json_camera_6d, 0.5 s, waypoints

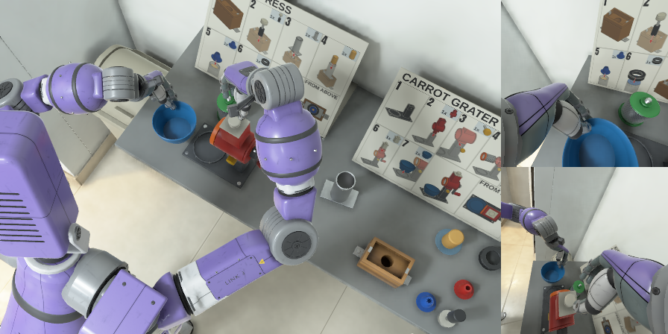R -31 -132 1141, -11 45 89, -42 -83 37, 43, tips 15 18 125, 24 75 125, 6 75 125, -10 40 66. L -201 -164 1409, 44 53 73, 9 78 -62, 0, tips 15 -39 124, 24 -51 125, 5 -51 125, -10 -41 59. Base. Camera 1369, -1 -34 -94
{"right": {"position": [-0.031, -0.132, 1.141], "rotation": [-0.903, 0.328, -0.279, -0.415, -0.833, 0.366], "gripper": 0.043, "thumb": [0.015, 0.018, 0.125], "index": [0.024, 0.075, 0.125], "middle": [0.006, 0.075, 0.125], "ring": [-0.010, 0.040, 0.066]}, "left": {"position": [-0.201, -0.164, 1.409], "rotation": [0.895, -0.339, -0.289, 0.093, 0.777, -0.623], "gripper": 0.000, "thumb": [0.015, -0.039, 0.124], "index": [0.024, -0.051, 0.125], "middle": [0.005, -0.051, 0.125], "ring": [-0.010, -0.041, 0.059]}, "base": [0.000, 0.000, 0.000]}

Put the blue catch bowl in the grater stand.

{"right": {"position": [-0.031, -0.138, 1.126], "rotation": [-0.903, 0.328, -0.278, -0.415, -0.833, 0.366], "gripper": 0.043, "thumb": [0.015, 0.018, 0.125], "index": [0.024, 0.075, 0.125], "middle": [0.006, 0.075, 0.125], "ring": [-0.010, 0.041, 0.065]}, "left": {"position": [-0.114, -0.132, 1.419], "rotation": [0.922, -0.214, -0.323, -0.027, 0.796, -0.605], "gripper": 0.000, "thumb": [0.016, -0.052, 0.119], "index": [0.022, -0.045, 0.123], "middle": [0.005, -0.043, 0.121], "ring": [-0.010, -0.042, 0.057]}, "base": [0.000, 0.000, 0.000]}
